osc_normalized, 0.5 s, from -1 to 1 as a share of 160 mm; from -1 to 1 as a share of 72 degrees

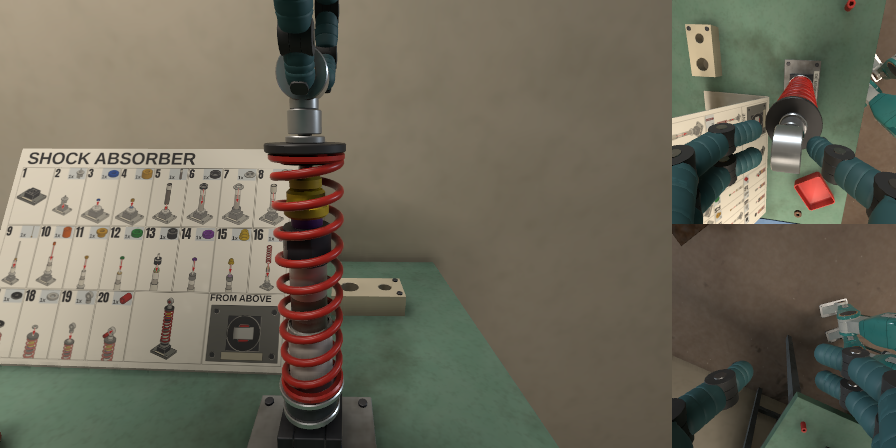R 323 -301 307, 0 0 -100, -97 26 0, 46, tips 0 -32 145, 12 31 146, -12 31 147. L 318 247 333, 8 10 -99, -72 -69 -13, 33, tips 0 26 145, 12 -24 146, -12 -24 146. Base. Head 46 17. Camera 173 67 292, 67 69 -29, 72 -70 0

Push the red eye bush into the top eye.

[0.019, 0.124, -0.067, 0.000, -0.001, 0.030, 0.42, 0.000, 0.031, 0.000, 0.000, -0.026, 0.001, 0.000, -0.033, -0.006, 0.000, 0.002, 0.117, 0.000, 0.000, 0.000, 0.48, 0.000, 0.000, 0.000, 0.000, 0.000, 0.000, 0.000, 0.000, 0.000, 0.000, 0.000, 0.000, 0.000, 0.000]
